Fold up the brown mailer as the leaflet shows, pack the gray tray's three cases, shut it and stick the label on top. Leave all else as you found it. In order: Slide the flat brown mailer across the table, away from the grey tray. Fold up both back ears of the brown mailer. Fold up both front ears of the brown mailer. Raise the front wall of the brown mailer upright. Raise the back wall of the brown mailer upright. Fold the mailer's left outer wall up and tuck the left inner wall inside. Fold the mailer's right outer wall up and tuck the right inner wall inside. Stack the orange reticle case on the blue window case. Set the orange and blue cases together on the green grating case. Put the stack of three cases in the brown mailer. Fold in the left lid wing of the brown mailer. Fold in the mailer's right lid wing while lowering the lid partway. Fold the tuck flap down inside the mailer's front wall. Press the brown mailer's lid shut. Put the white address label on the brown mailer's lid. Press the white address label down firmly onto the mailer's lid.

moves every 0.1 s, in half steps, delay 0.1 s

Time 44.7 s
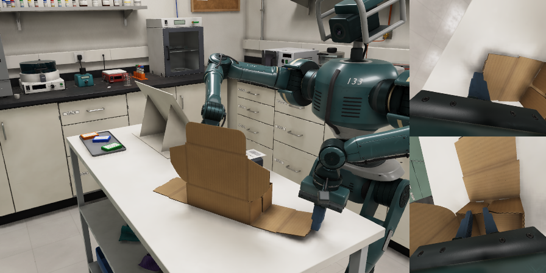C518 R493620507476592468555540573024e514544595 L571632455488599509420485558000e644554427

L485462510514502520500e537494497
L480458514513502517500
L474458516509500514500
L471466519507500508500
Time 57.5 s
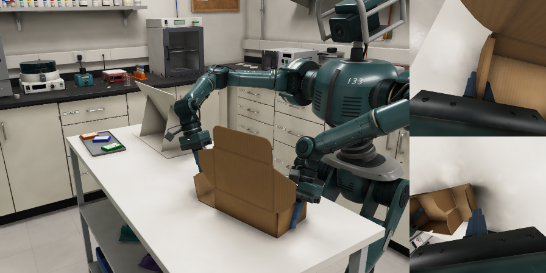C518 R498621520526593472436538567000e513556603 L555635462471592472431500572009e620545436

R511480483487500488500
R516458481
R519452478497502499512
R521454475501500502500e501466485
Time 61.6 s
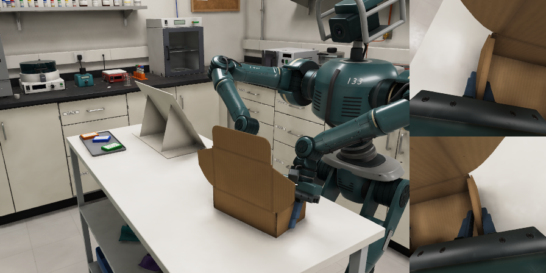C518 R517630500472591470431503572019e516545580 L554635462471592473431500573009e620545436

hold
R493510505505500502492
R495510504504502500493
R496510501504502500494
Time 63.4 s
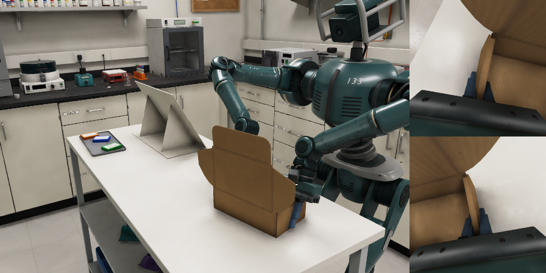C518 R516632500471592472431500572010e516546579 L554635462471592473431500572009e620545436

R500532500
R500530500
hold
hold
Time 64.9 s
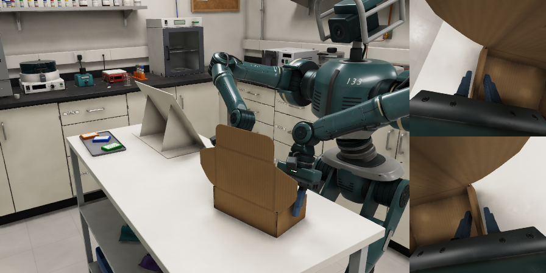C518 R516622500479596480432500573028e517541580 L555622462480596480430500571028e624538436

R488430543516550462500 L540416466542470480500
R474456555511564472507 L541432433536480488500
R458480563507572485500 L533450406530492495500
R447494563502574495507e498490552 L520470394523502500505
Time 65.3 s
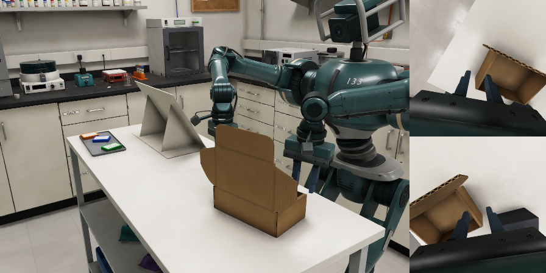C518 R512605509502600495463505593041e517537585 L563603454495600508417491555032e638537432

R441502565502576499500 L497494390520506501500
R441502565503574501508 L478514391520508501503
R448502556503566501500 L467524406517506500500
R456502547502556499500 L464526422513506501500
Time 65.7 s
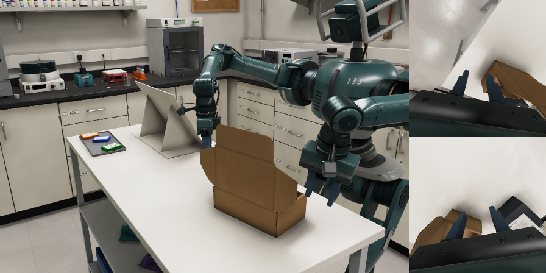C518 R500604523502600496519504598056e517536597 L563600430495597525419481555040e640544429

R459500545502552499507 L467524435509506501500
R453500552503560501500 L480514463504502500500
R446500561504570500507e501512536
R443500564502574499500 L500502500
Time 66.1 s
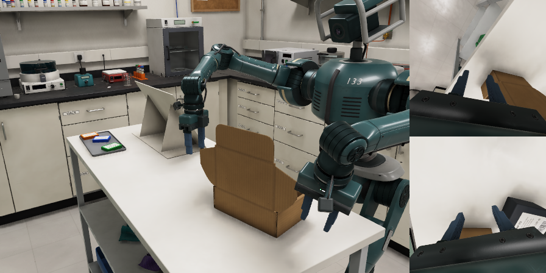C518 R490605534500600497560502580063e517536605 L557604416495594534421475556040e627550432

R441500565502576499507
R441500565503576501500e501518530
R443500564503576501508
R443502564502574499500
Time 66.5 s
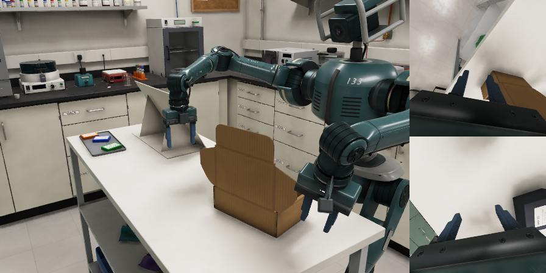C518 R477604548500600498594501534077e517540612 L557604416495594534421476556040e627550432

R445500559504568499500
R468500535503542501500
R490500512
hold
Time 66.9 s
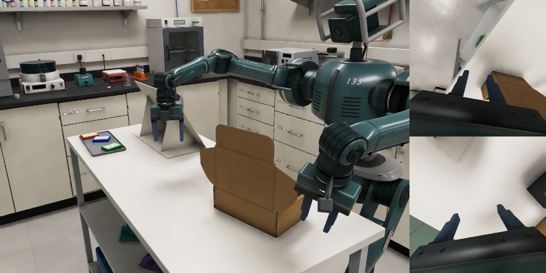C518 R466604560500600500599500488085e517542615 L557604416495594533421476556040e627550432

hold
Le496492501
R499492498500500500500e499490498 L498492501e497486503
R500478500e499476498 L498476501e498476501
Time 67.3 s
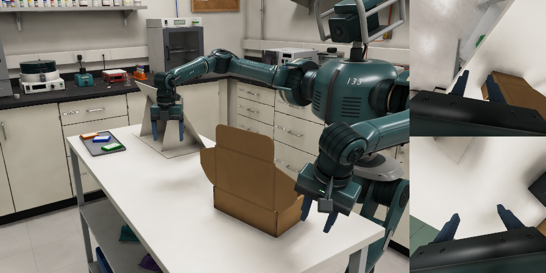C518 R466604560500600500599500487085e517542615 L557604416495594533421476556040e627550433

R502464499e499464498 L500464500e500464500
R502452499e500458500 L502452499e500458500
R500450500e500456500 L500450500e500456500
R500454500e499456498 L500454500e500456500
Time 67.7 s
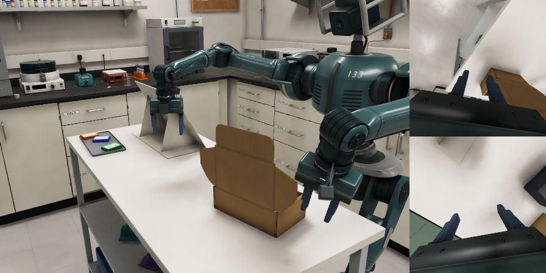C518 R466597560500600500599500487085e517534615 L557596416495594533421476556040e626542433

R500460500e499458498 L500460500e500458500
R500462500e499460498 L500462500e498460501
R500462500e500462500 L500462500e498462501
R500462500e500464500 L500464500e500464500
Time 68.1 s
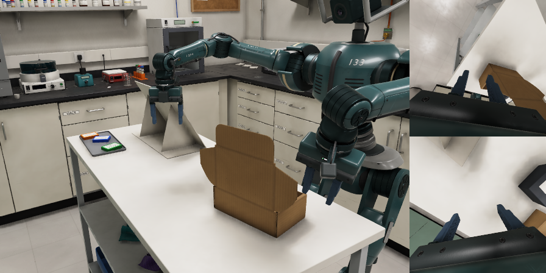C518 R466587560500600500599500487085e517525615 L557587416495594533421476556040e626533433

R500464500e500466500 L500464500e500466500
R500468500e499468498 L500468500e500468500
R500476500e497472499 L500476500e500472500
R500486500e497476499 L500486500e499478498
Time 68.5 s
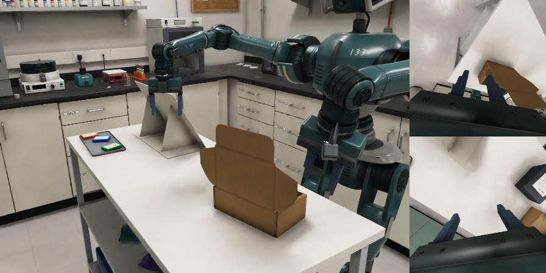C518 R466579560500600500599500487085e518517615 L557579416495594533421476556040e626525433

Re497488499
hold
hold
hold
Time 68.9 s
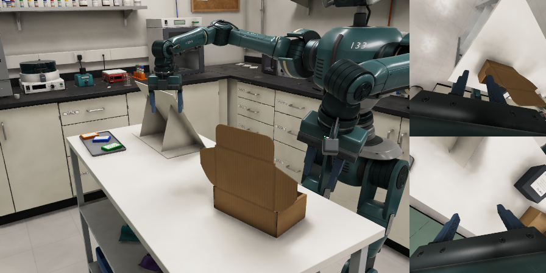C518 R466578560500600500599500487085e517514615 L557577416495594533421476556040e626522433

hold
B499499500
B499497501
R500500500 B498495503
B497494504
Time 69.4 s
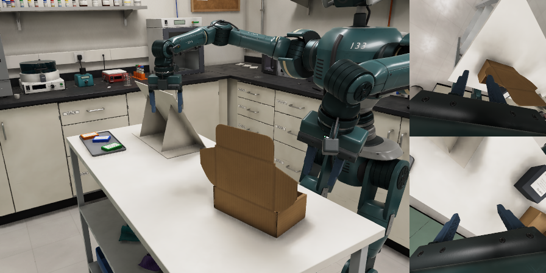C518 R466577560500600500599500487085e517514615 L557577417495594533421476556040e626522433

B496492504
B495489505
B494486507
B493484508
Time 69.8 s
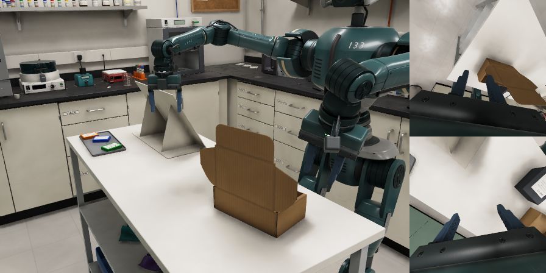C518 R465577562500600500599500489085e516514618 L558577420495594533420476555040e627522437

B492483509
B491482510
L500500500 B490479511
B490477511
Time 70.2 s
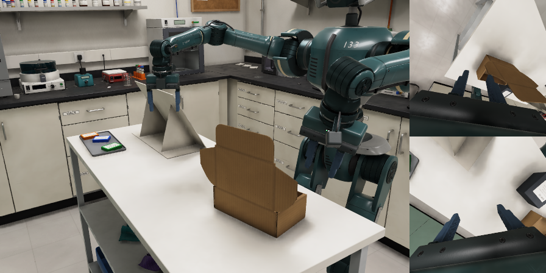C518 R464578565500600500600500491085e512514622 L560577426494594533418476552040e629522445

B489475512
B488474513
B487473514
B487471515
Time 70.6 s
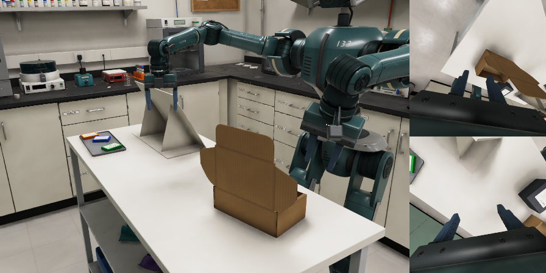C518 R461578571500600500600500495085e508514629 L563577435492594533416476549040e631522457

B486469516
B485467517
B485467517
B485466518
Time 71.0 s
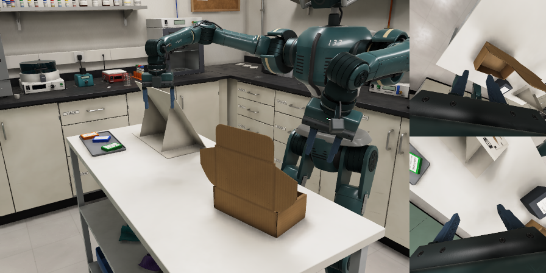C518 R457578577500600500600500500085e501514638 L566577446491594533414476545040e633522471

B484464518
B484463518
B483462519
B483462520
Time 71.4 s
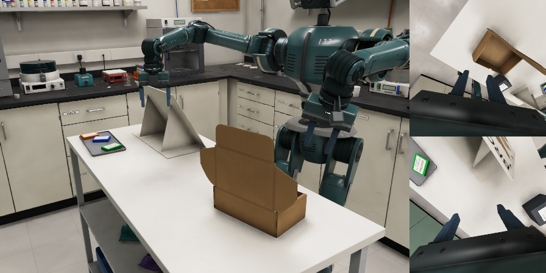C518 R453577584500600500600500506085e493514647 L568577459489594532412476540040e634522488

B482461520
B482461520
B482461520
B483461520
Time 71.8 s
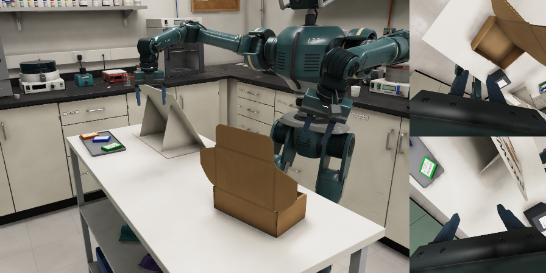C518 R448577591500600500599500512085e484514657 L571577474487594531409476535040e634522507

B483460520
B482459521
B482460521
B482460521
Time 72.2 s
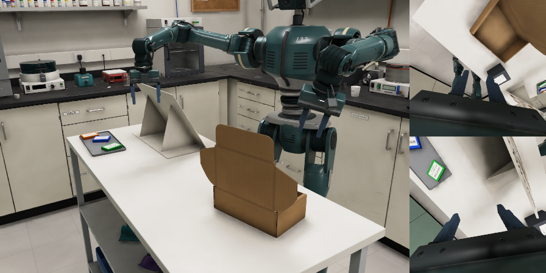C518 R442578598500600500598500518085e474514666 L572577489485594530407476529040e633522526

B482461520
B482461520
B483461520
B483462519
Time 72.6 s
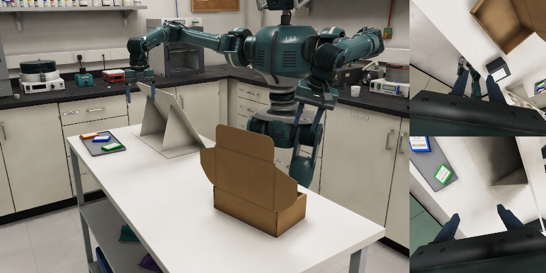C518 R436577605500600500597500524085e463514675 L572577504483594529406476523040e631522545

B483463518
B484463518
B484464518
B485466518
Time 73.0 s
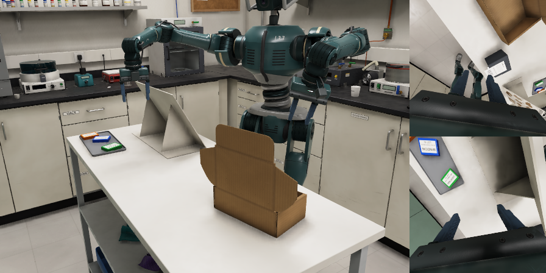C518 R429577611500600500595500530085e453514682 L571577519481594528405476518040e628522563

B485468517
B486469516
B486469516
B487471515
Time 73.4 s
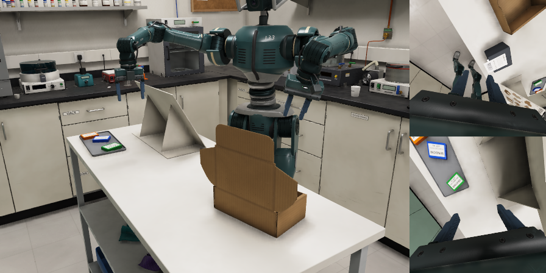C518 R423577616500600500594500535085e443514689 L570577531480594527404476513040e624522578

B488473514
B488475513
B489476512
B490477511
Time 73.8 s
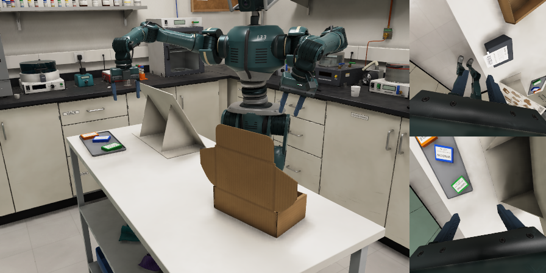C518 R418578620500600500592500539085e435514693 L569577542479594526403476508040e621522591

B491479511
B491481510
B492484508
B493486507
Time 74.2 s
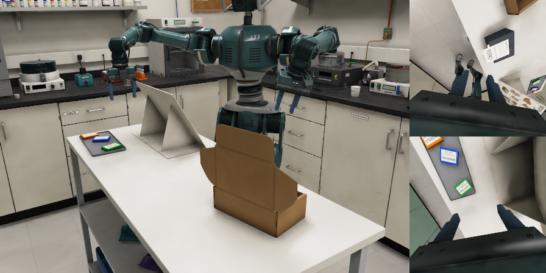C518 R414578623500600500591500542085e428514697 L567577550478594526403476505040e617522600

B494488506
B495490505
B497491505
B498493504
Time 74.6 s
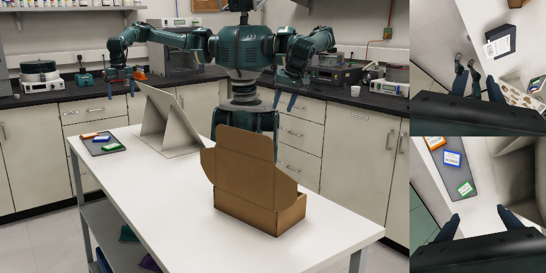C518 R411578625500600500590500544085e424514699 L566577554478594525403476503040e615522606

B498496502
hold
B503497500
B511491500
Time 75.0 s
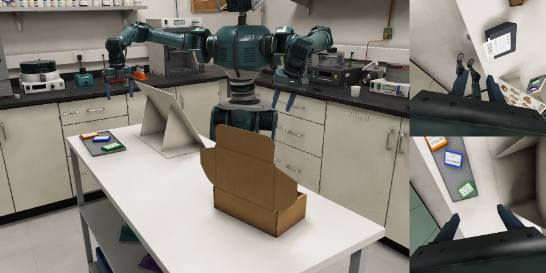C518 R411578625500600500590500544085e423514699 L566577556477594525403476503040e615522608

B516486500
B515487500
hold
hold
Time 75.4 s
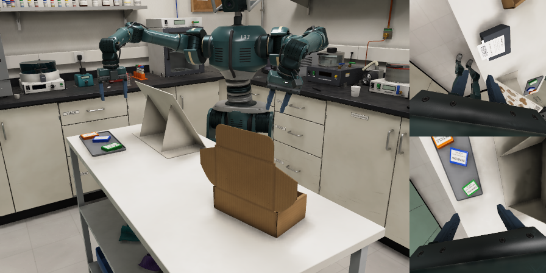C518 R404578621500600500590500544085e416514696 L559577552478594525403476503040e608522605

hold
hold
hold
hold
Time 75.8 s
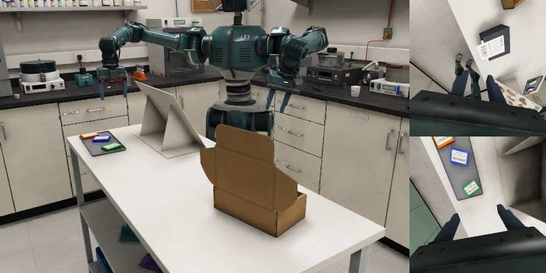C518 R404577622500600499590500544085e416514696 L560577552477594525403476502040e608522605

hold
hold
hold
R495506504
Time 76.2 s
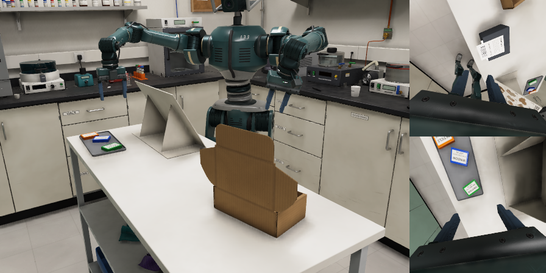C518 R404577622500600500590500544085e416514696 L559577552477594525403476503040e608522605

R469526531500498500500e484528532
R440550561500494500503
R425562578500494500500
R426562577500494500500
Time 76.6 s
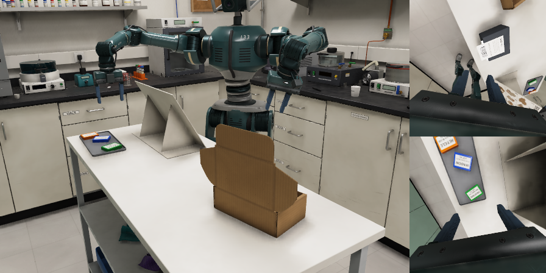C518 R397583628500600500589500546087e413519701 L559577552477594525403476502040e608522605

R428562574502494499500
R428560574502492499500
R426562575500492500500
R426562575500494500503
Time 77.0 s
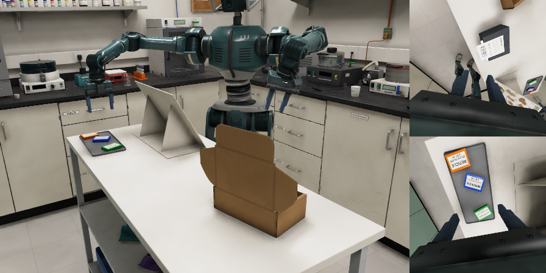C518 R381597645500600500586500551088e410526712 L559577552477594525403476502040e608522605

R428560574500494500500
R431562571500494500500
R440576561500496500500
R452582548501496502500
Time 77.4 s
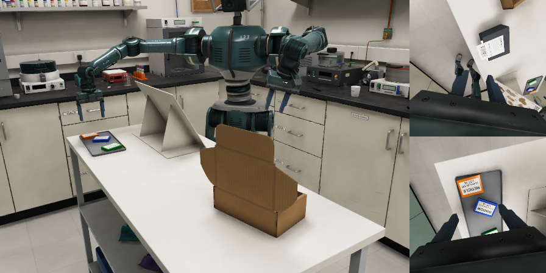C518 R364611661501600500584500555091e409533716 L559577552477594525403476503040e608522605

R472552528
hold
R500500500
hold
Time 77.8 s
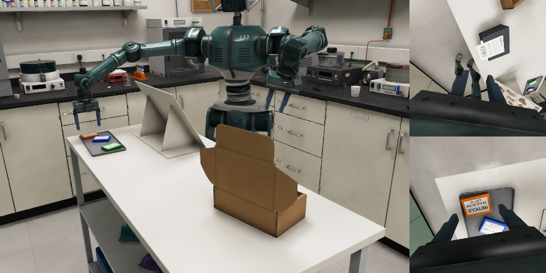C518 R358622668500600500583500556091e410538714 L559577552477594525403476503040e608522605

R500504500
R497522499
R496540500
R498546501
